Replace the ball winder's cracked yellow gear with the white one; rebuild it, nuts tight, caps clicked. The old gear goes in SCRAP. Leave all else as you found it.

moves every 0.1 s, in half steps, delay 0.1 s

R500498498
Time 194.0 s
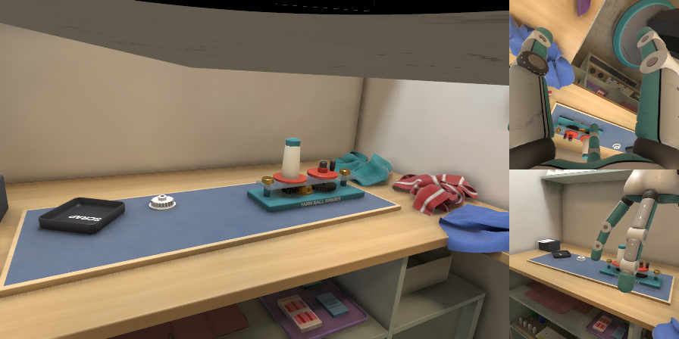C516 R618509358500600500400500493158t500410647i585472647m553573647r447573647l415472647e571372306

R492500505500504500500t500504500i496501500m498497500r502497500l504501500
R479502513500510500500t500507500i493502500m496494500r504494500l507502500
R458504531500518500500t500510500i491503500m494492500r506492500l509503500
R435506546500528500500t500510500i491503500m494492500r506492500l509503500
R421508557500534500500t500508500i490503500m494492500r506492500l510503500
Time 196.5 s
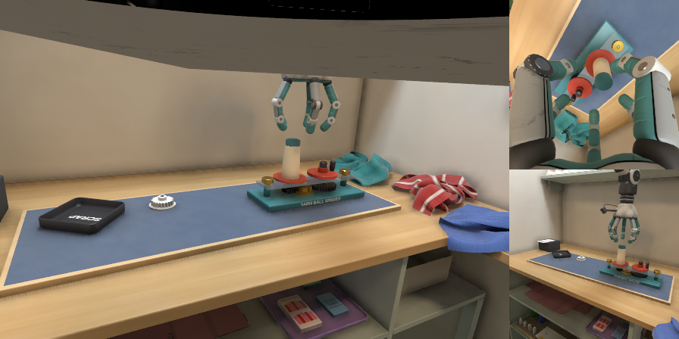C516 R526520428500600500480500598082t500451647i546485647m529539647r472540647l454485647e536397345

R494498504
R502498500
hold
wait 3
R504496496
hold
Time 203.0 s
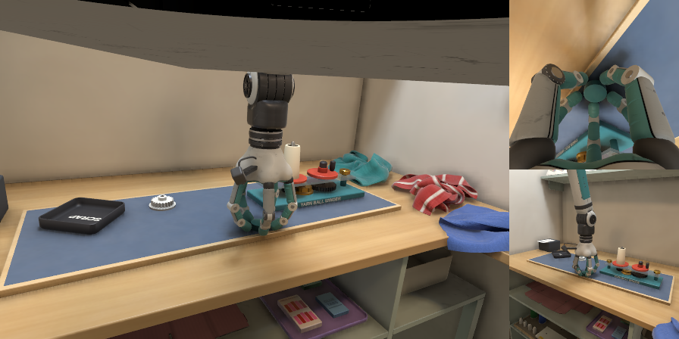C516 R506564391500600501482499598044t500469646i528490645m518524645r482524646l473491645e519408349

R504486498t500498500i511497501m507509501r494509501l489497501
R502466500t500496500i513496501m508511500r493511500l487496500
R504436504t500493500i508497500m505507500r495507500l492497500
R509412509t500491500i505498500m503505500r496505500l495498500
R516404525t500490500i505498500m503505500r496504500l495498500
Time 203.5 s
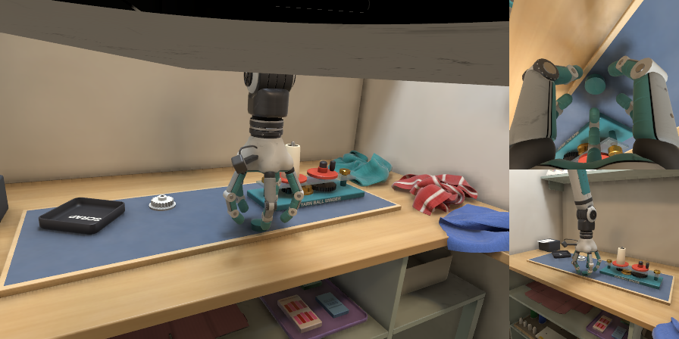C516 R506557391500600501482499598071t500460646i543486647m527536646r474537646l457486646e520403346

R521406541498502500500t500489500i507498500m504507500r495506500l493498500
R525410550t500489500i510497500m506508500r494508500l490497500
R526414556t500492500r495507500
R528420556t500495500i505498500m503504500
R528428554
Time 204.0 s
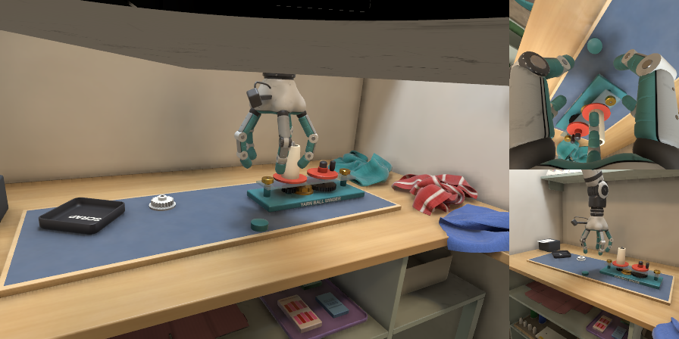C516 R511532402500600500483500599096t500444646i553483646m533545646r467545646l447483646e527391339

R530452558
R532478564500502500500l499500500
R537498576
R537504580
R530506562502500500500
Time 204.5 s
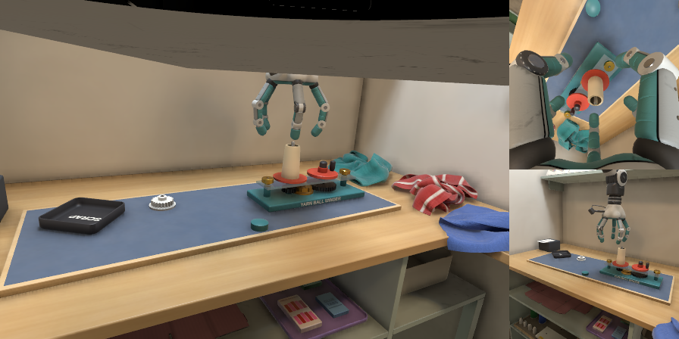C516 R519522420500600499484501599100t500442646i555482646m534547646r466547646l445482646e532394343

R521502539
R511500517
hold
R502498498
hold
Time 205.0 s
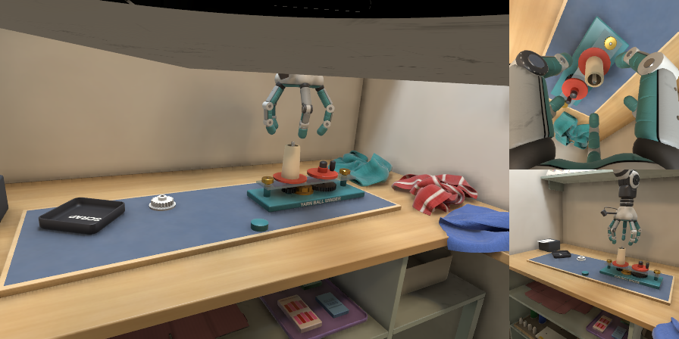C516 R523523430500600500484500599100t500442646i555482646m534547646r466547646l445482646e534400348

R502500498t500502500i498501500m499499500r501499500l502500500
R502510498t500505500i495502500m497496500r503496500l505501500
R502526498t500509500i492503500m495493500r505493500l508503500
R502550498t500510500i490503500m494491500r506491500l510503500
R500570498t500511500i489503500m493491500r507491500l511504500
R502582496t500511500i489503500m493491500r507490500l511504500
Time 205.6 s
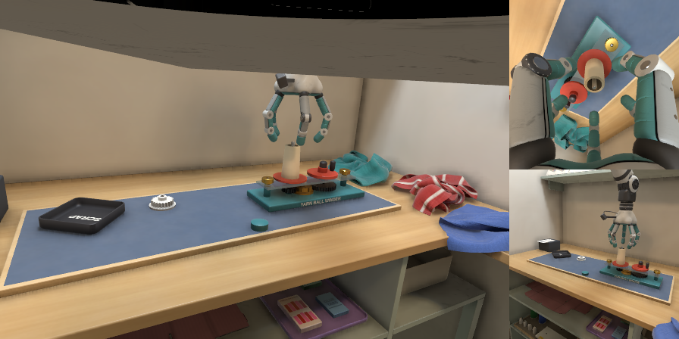C516 R523529430500600500484500599085t500450647i548485647m530541646r470541646l452484646e534404350

R502578498t500511500i489504500m493491500r507490500l511504500
R502558498t500511500i489504500m493490500r507491500l511503500
R502536498t500511500i489504500m493490500r507491500l511503500
R502514498t500511500i489504500m493490500r507491500l511503500
Rt500511500i489504500m493491500r507490500l511504500
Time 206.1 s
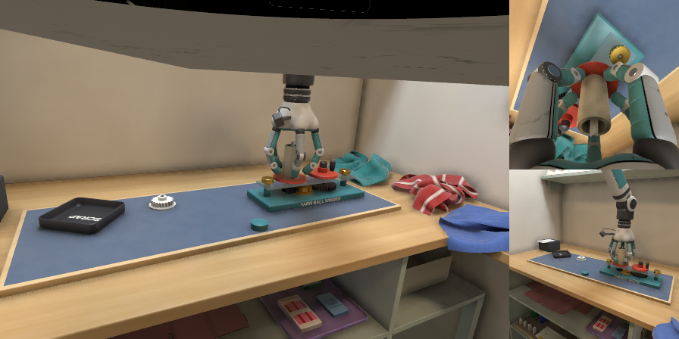C516 R523547430500600500484500599050t500468647i531490647m519527647r480527647l468490647e533415355

Rt500511500i488504500m493491500r507490500l511504500
Rt500501499i498500499m499498499r501498499l504502499
R502498498t500505496i493502495m496493495r505493495l507502495
R502486498t500509494i487504492m492488492r508488492l512504492
R502464498t500512494i484505491m490486491r510486491l515505491
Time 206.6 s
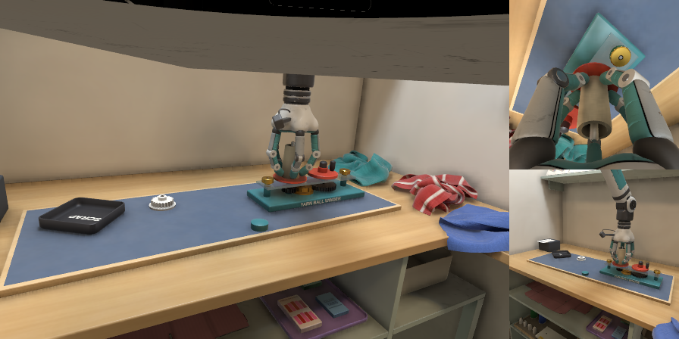C516 R523547430500600500484500599036t500474647i525492647m516521647r484522648l475492647e533415355

R502430498m490487492l514505493
R502406498t500511495
R502398498i485505493
R506408496m491487493
R523436488
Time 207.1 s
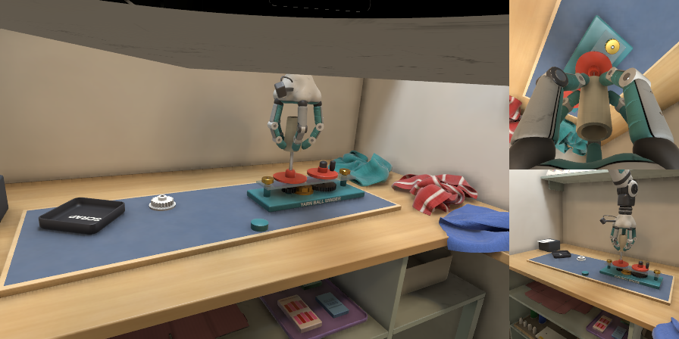C516 R523529430500600501484499599035t500475646i524492646m515521646r485521646l476492646e534403349

R543466481
R566504472
R582530465
R590546460
R588552458
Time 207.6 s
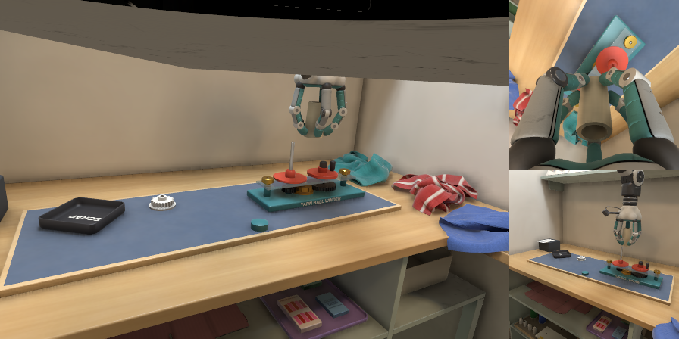C516 R536524424500600500484500599035t500475646i524492646m515521646r485521646l476492646e540396345

R588556458
R588556460
R586554460
R586556458
R586556460
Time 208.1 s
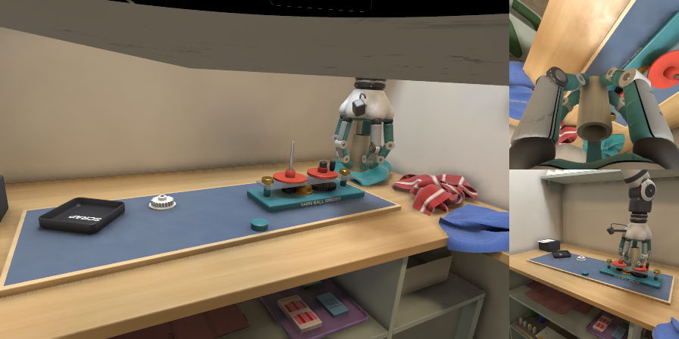C516 R559539414500600500484500599035t500475646i524492646m515521646r485521646l476492646e552399347

R582560463
R570566467
R552574475
R529568486
R510556493
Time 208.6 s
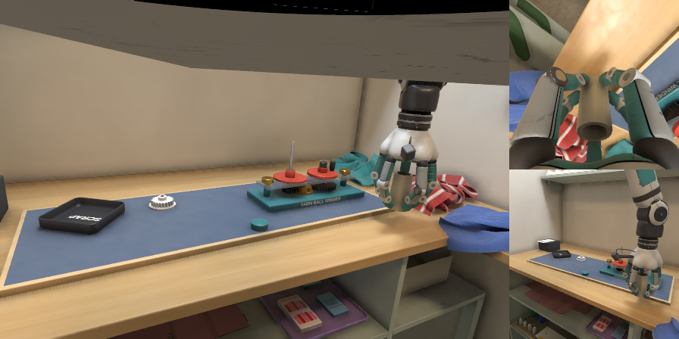C516 R579556405500600500484500599035t500475646i524492646m515521646r485521646l476492646e564409350

R500534498
R498516498r508487493
hold
R500500498
hold
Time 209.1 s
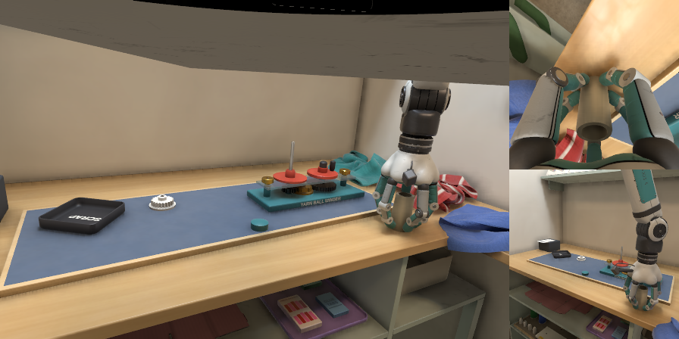C516 R580565405500600500484500599035t500475646i524492646m515521646r485521646l476492646e565416353

hold
R500500498500498500500t500506498i492503497m495493497r504493497l507503497
Rt500501500i499500500m500499500r500499500l501500500
R500500498500498500500t500499500i501500500m501500500r500501500l499500500
R500500498m500501500
Rt500499499i501500499m500501499r500500499l499500499
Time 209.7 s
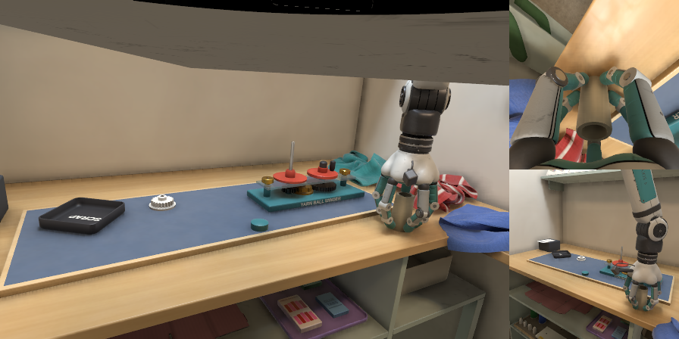C516 R580565405500600500483500598038t500474647i526492647m516522647r484522647l474491647e565416353

Rm501501500r499501500
Rt500495500i505498500m503504500r497504500l495498500
Rt500492500i508497500m505506500r495507500l492498500
Ri506498501m504505500r496505500l494498501
Ri503499500m502503500
R500490498t500498500i502499500m501502500l498500500
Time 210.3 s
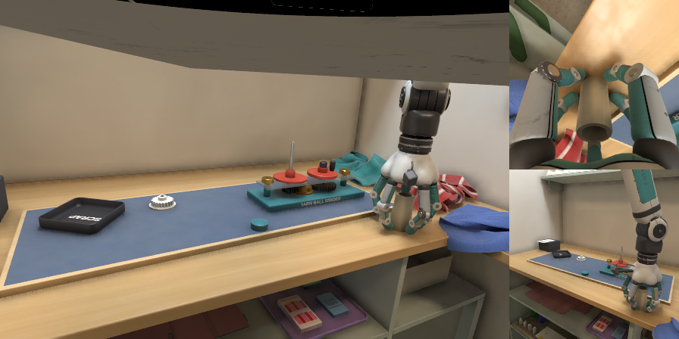C516 R580565405500600500483500598053t500466646i533489647m520528647r480528647l467489646e565416353

R500474498t500496500i504499500m503504500r497503500l496499500
R500448498t500492500i507498500m505506500r495506500l492498500
R500420498t500490500i510497500m506508500r494508500l490497500
R498402500t500490500i510496500m506509500r494509500l490497500
R492402501
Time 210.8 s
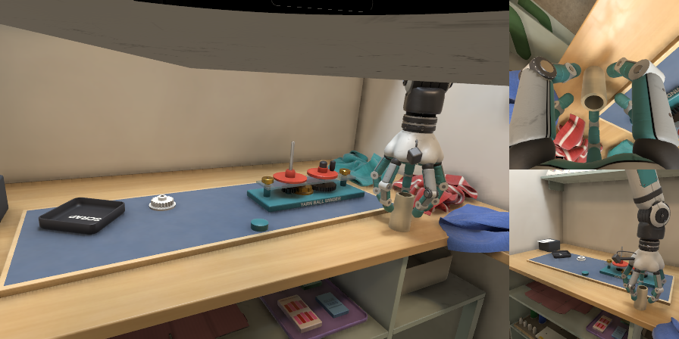C516 R580553405500600501483499598071t500456646i541487647m526535647r474535647l459487647e564408350

R475414510
R445430524i502500500
R422444533
R408452538l499500500
R404458540
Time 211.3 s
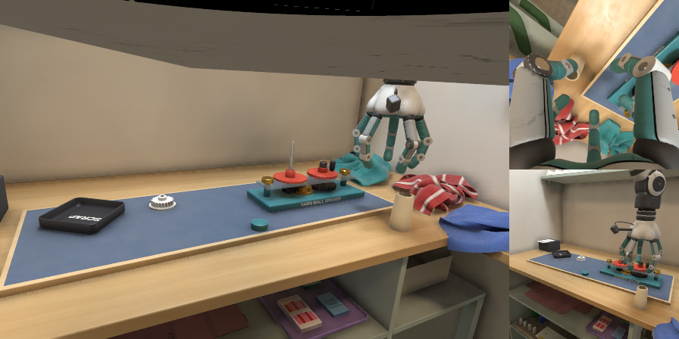C516 R567533411500600500483500598082t500451646i546485647m529540647r471540647l454485647e556395343

R404460542500502500500
R404462542
R402466542
R402474540
R404486540
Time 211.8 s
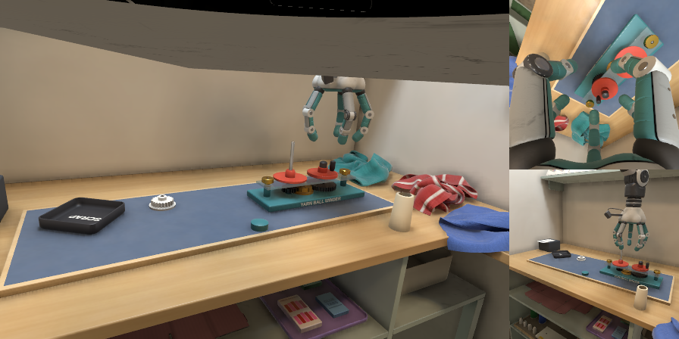C516 R540523422501600500484500599082t500451646i547485647m529540647r471540647l453485647e543395344

R416496535
R440502526500502502500
R467502514
R490500505
hold
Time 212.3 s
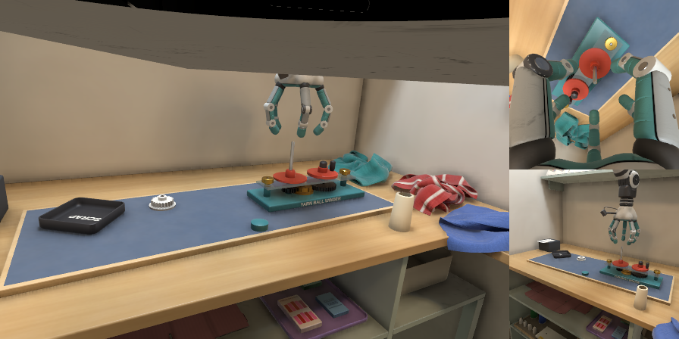C516 R523523430500600500485500599082t500451646i547485647m529540647r471540647l453485647e534400347

hold
R502510498t500503500i497501500m498497500r502497500l503501500
R502526498t500506500i493502500m496494500r504494500l506502500
R502552498t500509500i490503500m494492500r506492500l509503500
R502572498t500510500i489503500m494491500r506491500l511503500
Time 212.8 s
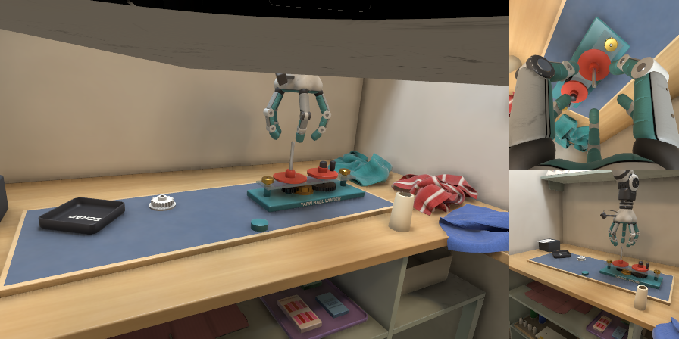C516 R523527430500600500484500599074t500455646i542486647m526536647r474536647l457486647e534402349

R502584498t500511500i489503500m494491500r507491500l511503500
R502580500t500511500i489504500m493491500r507490500l511503500
R502560498t500511500i489504500m493490500r507490500l511504500
R504536498t500511501i489504500m493490500r507490500l511504500
R502514498t500511500i489504499m493490499r507491499l512504499
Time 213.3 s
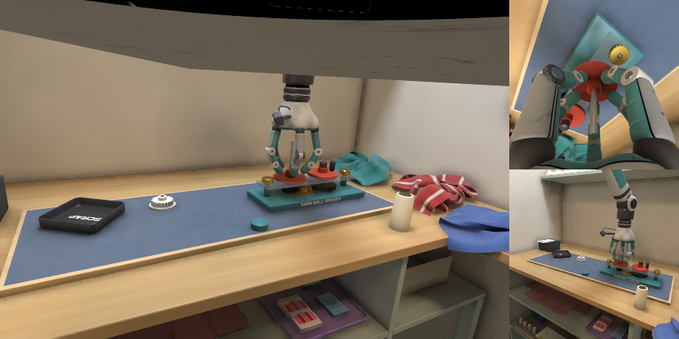C516 R523547430500600499484501599040t500473647i526492647m517523647r484523647l473491647e533414355

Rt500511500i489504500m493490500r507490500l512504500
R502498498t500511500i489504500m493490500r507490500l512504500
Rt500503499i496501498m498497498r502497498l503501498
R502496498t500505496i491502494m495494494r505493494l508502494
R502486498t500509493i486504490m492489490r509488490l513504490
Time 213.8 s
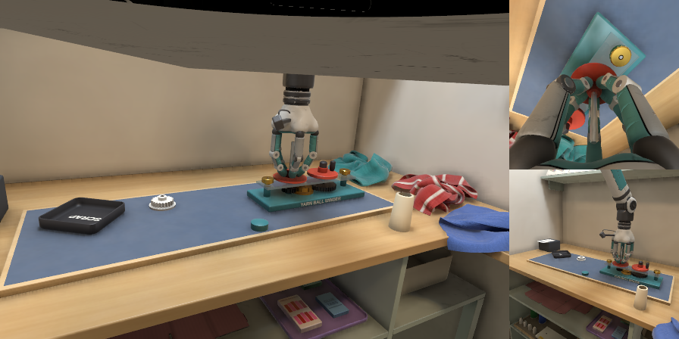C516 R523548430500600500484500599019t500483648i517495648m510514648r489514648l483495648e533415356

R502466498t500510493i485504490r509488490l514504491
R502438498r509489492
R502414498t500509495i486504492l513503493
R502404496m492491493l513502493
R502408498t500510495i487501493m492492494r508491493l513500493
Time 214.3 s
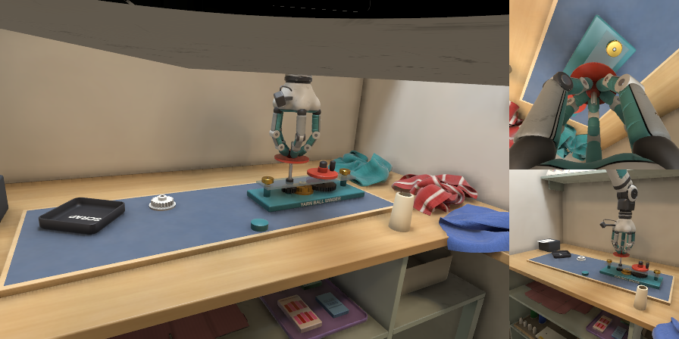C516 R523533430500600500484500599014t500484645i515497645m509511644r491511645l485497645e533408352

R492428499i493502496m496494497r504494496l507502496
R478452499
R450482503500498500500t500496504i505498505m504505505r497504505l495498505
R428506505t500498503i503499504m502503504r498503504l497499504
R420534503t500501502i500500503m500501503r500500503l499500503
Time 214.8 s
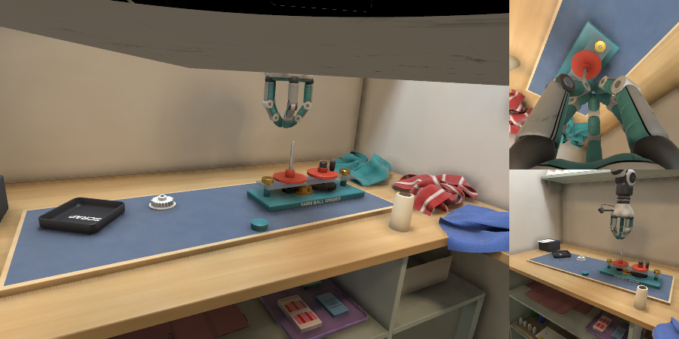C516 R516521431500600500484500599009t500486646i512496645m507510645r493510645l488496645e531400347

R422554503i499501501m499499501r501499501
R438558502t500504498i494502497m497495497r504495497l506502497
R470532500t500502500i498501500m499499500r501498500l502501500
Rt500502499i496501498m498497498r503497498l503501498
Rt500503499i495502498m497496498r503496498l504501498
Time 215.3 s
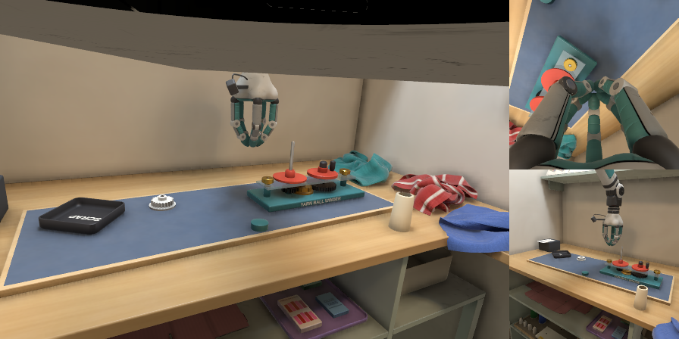C516 R500532432501600500484500599008t500488647i511497647m507510647r493509647l488496647e522410351

Rt500501499i498501499m499499499r501498499l502501499
Rt500503498i495502497m497496498r503496497l504502498
R502496498t500502499i496501498m498497498l504501498
R506484498t500491501i507498500m505506500r496506500l493498500
R512470497t500474502i525492502m515521502r485521502l475492502
R522456497t500465501i535489501m521529501r479530501l466489501
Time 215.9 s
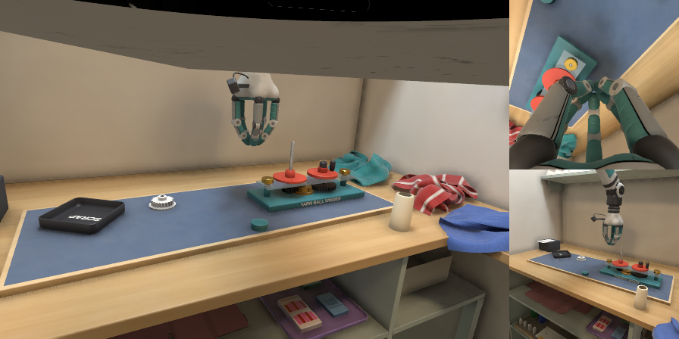C516 R501530431500600500484500599009t500487646i511496647m507510646r493509646l488496646e523409350

R534452496t500473499i529490500m518524500r482525500l471491500
R546466495
R556486494t500495499l493498499
R570500494
R578504495m500501500
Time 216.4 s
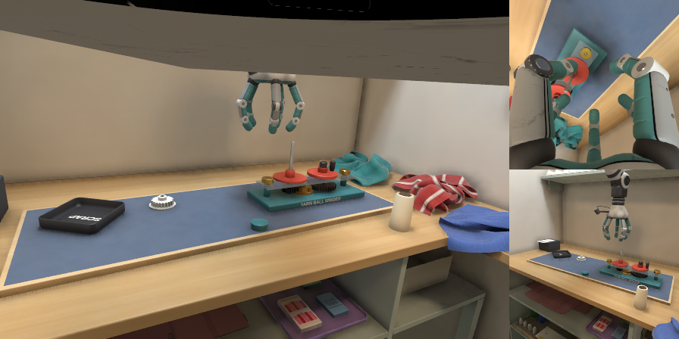C516 R510522431500600500484500599081t500451647i546485647m529539647r472539647l454485647e528402348

R564504494
R540502495
R518500497
hold
hold
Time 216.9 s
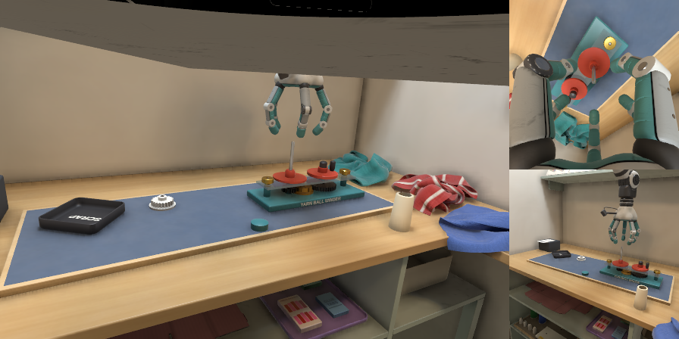C516 R523523430500600500484500599082t500451647i547485647m529540647r471540647l453485646e534400348

R502500496i499501500r500499500
R502512496t500504500i496502500m498497500r502496500l504501500
R502526498500502500500t500507500i493503500m496494500r504494500l507502500
R502550498t500510500i490503500m494492500r506492500l510503500
R502572498t500511500i489503500m493491500r507491500l511503500
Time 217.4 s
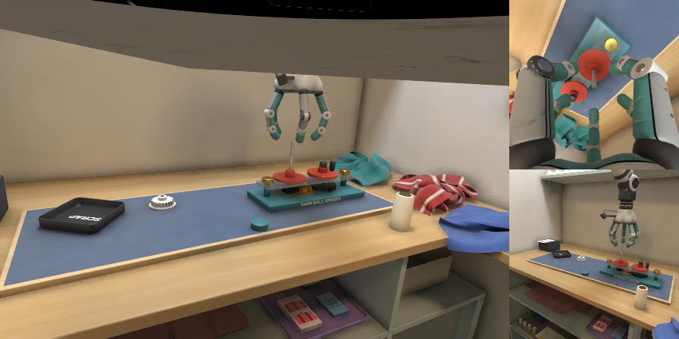C516 R523527430500600500484500599073t500456647i542487647m526536647r474536647l458486647e534402349

R502584496t500511500i489503500m493490500r507491500l511504500
R502580498t500511500i489504500m493490500r507490500l511504500
R502558498t500511500i489504500m493490500r507490500l511504500
R502536498t500511500i489504500m493491500r507490500l511504500
R502514498t500511500i488504499m493491500r507490499l511504500
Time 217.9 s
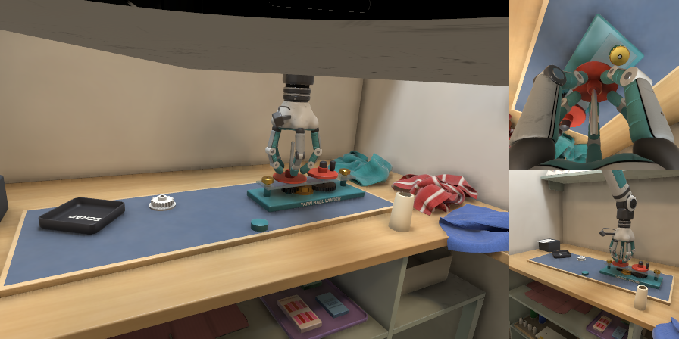C516 R523547430500600500484500599038t500474647i526492647m516522647r484522647l474492647e533414355

Rt500511500i488504499m493490500r507490499l511504500
Rt500511499i493502499m493490499l511503499
Rt500503499i499500499m496495499r501500499l504501499
R502498498t500505497i491503495m495493495r506493495l508502495
R502486498t500510493i483505490m490487489r510487490l515505490
